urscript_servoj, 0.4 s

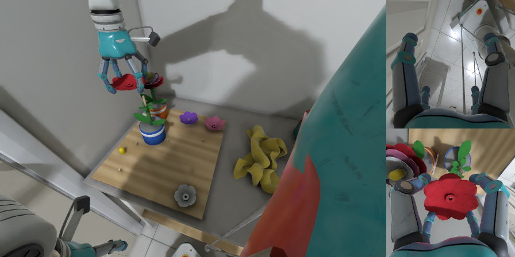R joints 61 41 -62 82 72 -86 -42, 513 -215 223, 1 1 -100, -2 100 1, 85, tips 0 -50 123, 48 0 123, 0 48 123, -49 0 123. L joints 20 11 -62 102 21 -110 164, 248 84 73, -3 18 -98, 8 -98 -18, 126, tips 0 73 123, 73 0 123, 0 -73 123, -73 0 123. Torso joints 612. Base. Head -48 46. Camera 130 -59 427, 47 -51 -72, -74 -67 0
servoj([1.0596, 0.7165, -1.0822, 1.4258, 1.2622, -1.4978, -0.7288]) # right
rq_move(82) # right
set_thumb([0.000, -0.050, 0.123]) # right
set_index([0.048, 0.000, 0.123]) # right
set_middle([0.000, 0.048, 0.123]) # right
set_ring([-0.049, 0.000, 0.123]) # right
servoj([0.3477, 0.1987, -1.0762, 1.7767, 0.3646, -1.9195, 2.8635]) # left
rq_move(0) # left
set_thumb([0.000, 0.073, 0.123]) # left
set_index([0.073, 0.000, 0.123]) # left
set_middle([0.000, -0.073, 0.123]) # left
set_ring([-0.073, 0.000, 0.123]) # left
set_torso([0.612])
set_base([0.000, 0.000, 0.0000])
set_head([-0.8300, 0.8068])

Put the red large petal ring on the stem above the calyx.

servoj([1.0191, 0.7939, -1.1110, 1.5826, 1.2527, -1.4780, -0.6450]) # right
rq_move(79) # right
set_thumb([0.000, -0.051, 0.123]) # right
set_index([0.049, 0.000, 0.123]) # right
set_middle([0.000, 0.049, 0.123]) # right
set_ring([-0.050, 0.000, 0.123]) # right
set_base([0.000, 0.000, 0.0002])
